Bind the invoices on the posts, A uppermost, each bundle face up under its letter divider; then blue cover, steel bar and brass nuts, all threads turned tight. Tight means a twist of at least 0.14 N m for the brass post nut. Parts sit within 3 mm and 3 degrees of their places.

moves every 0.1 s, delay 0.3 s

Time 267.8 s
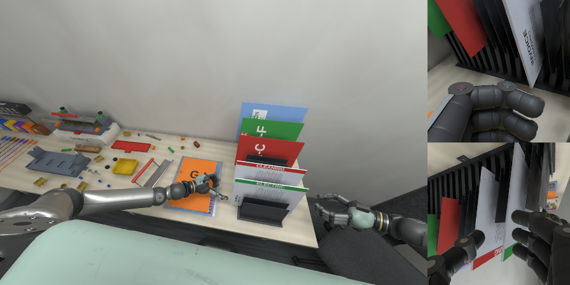C551 R609659296427545551443499418032t500474645i523524646m500523646r477523646e644560212 L508679333586532539531528409054t500594633i523522598m500522598r477522598e386615280 E510550

Ri500483494m500483494r500483494
Ri500483494m500483494r500483494
Ri500484493m500484493r500484493
Ri500485492m500485492r500485492
Ri500485491m500485491r500485491
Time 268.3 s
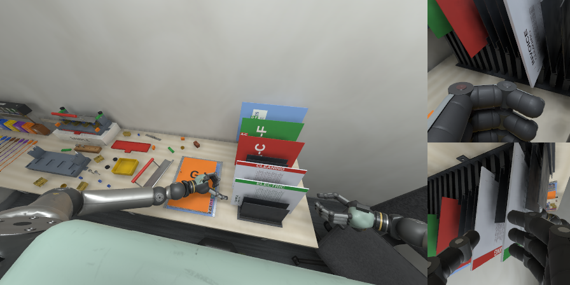C551 R609659296427545551443499418033t500464645i523516645m500515645r477515646e644560212 L508679333586532539531528409054t500594633i523522598m500522598r477522598e386615280 E510550

Ri500487491m500487491r500488491
Ri500491492m500491492r500492492
Ri500495493m500495493r500495493
Ri500497496m500498496
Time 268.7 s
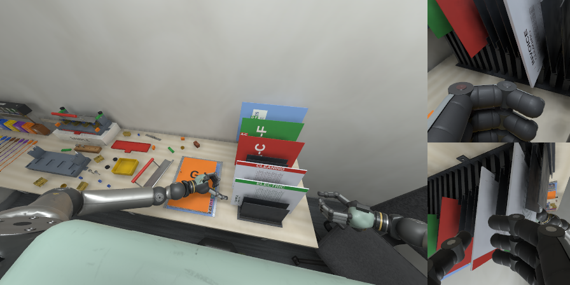C551 R609659296427545551443499418021t500458645i523496635m500496635r477496636e644560212 L508679333586532539531528409054t500594633i523522598m500522598r477522598e386615280 E510550

hold
hold
R496499499 L500499498501498500500
R492499500 L502498497502497500500
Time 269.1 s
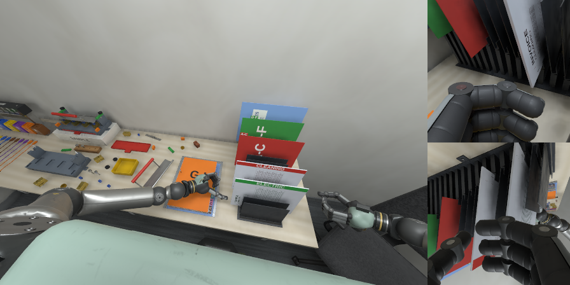C551 R609659296427545551443499418012t500458645i523487626m500487626r477487626e644560212 L508679333586532539531528409054t500594633i523522598m500522598r477522598e386615280 E510550

R488499501 L506497496503496500500
R484499502 L510497494503494501500
R483499502 L515497493503494501500
R483499502 L518498494502496500500
R484499502 L520498494501497500500
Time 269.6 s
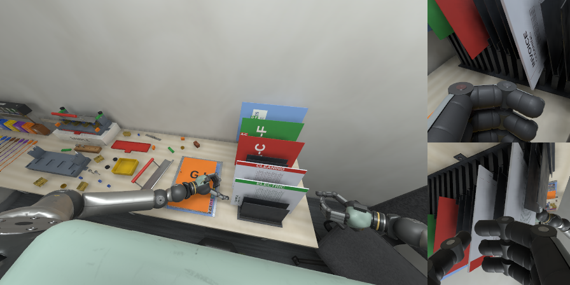C551 R607659296427545551443499418012t500458645i523487626m500487626r477487626e644560212 L509678332585531543534530411054t500594633i523522598m500522598r477522598e387616279 E510550

R486499501 L519498494501498500500
R490499501 L514498495501498500500e511508502
R493499500 L508499497t500501500e508505502
R496499500 L503499498
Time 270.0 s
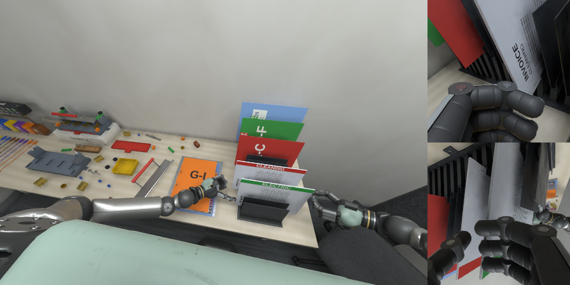C551 R600659298427545551443500418012t500458645i523487626m500487626r477487626e644561212 L517678330581531550540533415054t500594633i523522598m500522598r477522598e393622277 E510550

hold
Lt500498501
Lt500496502
Lt500497501
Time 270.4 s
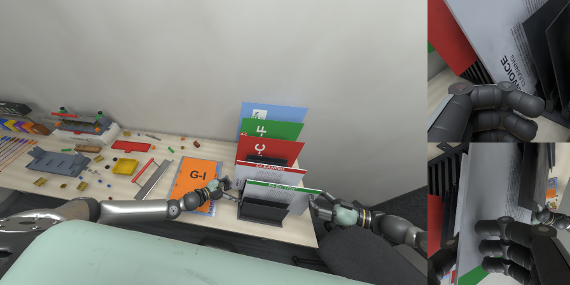C551 R597659298427545551443499418012t500458645i523487626m500487626r477487626e644561212 L521677329580530552542534416056t500595633i523522598m500522598r477522598e396625277 E510550

Lt500500499
Lt500502499
hold
Rt500510500
Rt500519501
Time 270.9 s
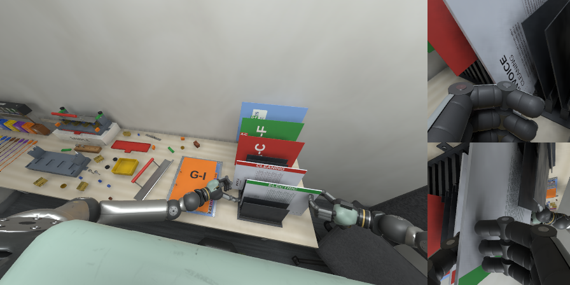C551 R597659298427545551443499418012t500458645i523487626m500487626r477487626e644561212 L521677329580530552542534416053t500593634i523522598m500522598r477522598e396625277 E510550

Rt500526496
Rt500526495
Rt500528491r500499500
Rt500528488m500498499r500497499
Rt500529487i500496499m500495499r500495499 Lt500499500
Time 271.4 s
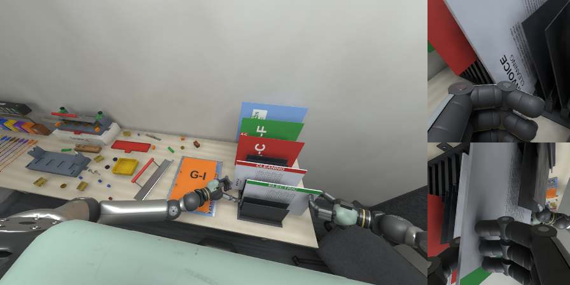C551 R597659298427545551443500418000t500471645i523487626m500487626r477488626e644561212 L521677329580530552542534416054t500594633i523522598m500522598r477522598e396625277 E510550

Rt500530485i500494498m500493498r500492498
Ri500491496m500491497
Ri500491497m500491498r500491498
hold
Lt500499501
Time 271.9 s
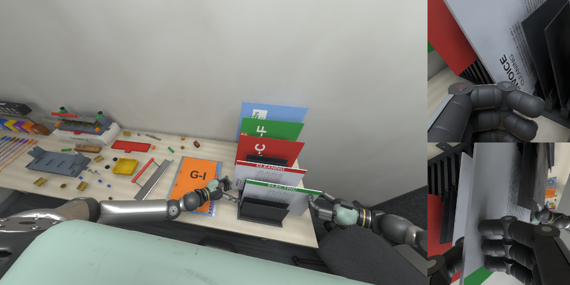C551 R597659298426545550443499418000t500476644i523489627m500489627r477489627e644561213 L521677329580530551541534415054t500593633i523522598m500522598r477522598e396624277 E510550

R499500500 Lt500498502
R499499500 L499499500t500497503
R499495501500501498500 L494499501t500497503
R499489502499500495500 L486499502t500497503
R500480504498498491500 L474500504t500500499
R500472505497497488500 L464499505500500500500t500502498
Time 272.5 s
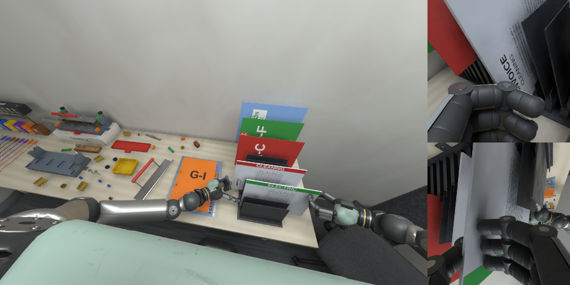C551 R597658298426545550444499417000t500475645i523488628m500488628r477488628e644561213 L521677329580530551541534415053t500592635i523522598m500522598r477522598e396624277 E510550

R501467506497497486500 L457495505499502501500t500503497
R501466506497496486500 L454491504498503502500t500503498e468467502
R501466507496496486500 L453485502497505503500e466459504
R499467507496496486500e496478497 L453482499496507505500
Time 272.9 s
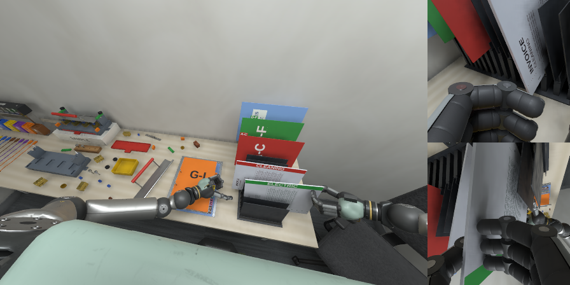C551 R597650299430556543449502414000t500474645i523488629m500488629r477488628e644552212 L509677331580531551541534415052t500592635i523522598m500522598r477522598e389620276 E510550

R491467508497497489500 L452479499496508505500
R481467511498498493500 L452478499496508505500
R469468513499500496500 L451478499495508505500
R462471515499501499500 L453479499495508505500
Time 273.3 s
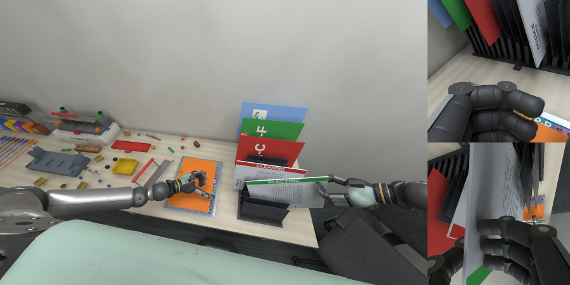C551 R597636302440572534456506410000t500474645i523488628m500488629r477488629e642540212 L489670331582538542532532411054t500594633i523522598m500522598r477522598e374602276 E510550

R465475513 L460482499496507504500
R474481510500501501500i500499498m500498496r500498495 L470486499497506503500
R478483509500501501500i500499496m500498495e503569515 L475488499498505503500
R476483510500501502500i500498495e498575524 L473489500498505503500
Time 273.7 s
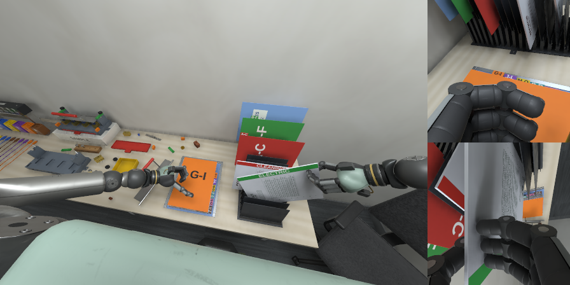C551 R584623308443576531458506410000t500474645i523488628m500488630r477489631e643544213 L468661331583547530518527406054t500594633i523522598m500522598r477522598e363581273 E510550

R470479512500501502500i500494494m500493492r500493492e493560538 L468492501497506504500
R465477512499501501500i500490495m500489490r500488489e490541548 L464494503496506504500
R461474513499500501500i500492498m500489491r500488489e489525553 L460502506496506504500
R459473514499500501500e490507552 L458512508496507504500
